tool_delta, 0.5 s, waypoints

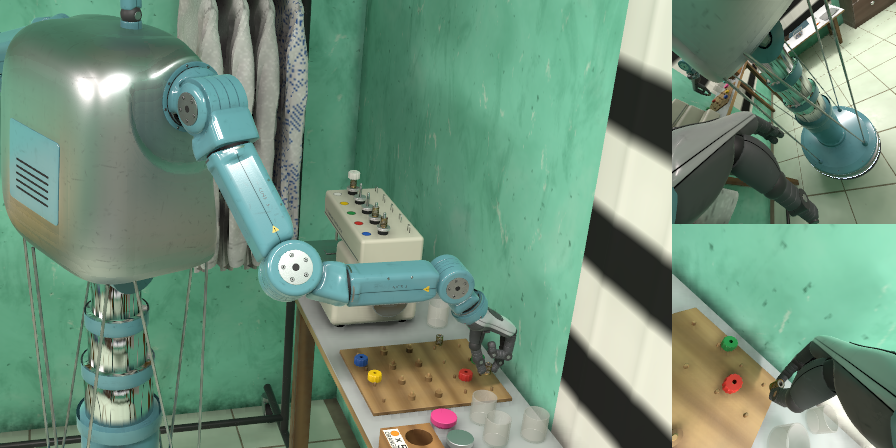R 339 926 1536, 0 100 0, 96 0 29, 1, tips 15 35 124, 16 59 125, 6 44 68. L -458 923 1982, -7 100 6, -62 -9 78, 96, tips 15 12 123, 21 -106 124, 4 -106 125. Base. Camera 1752, 3 40 92, 100 -6 0

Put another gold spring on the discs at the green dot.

R574465417500500484499t501509497i501492498m500501496 L500500500 B500500500
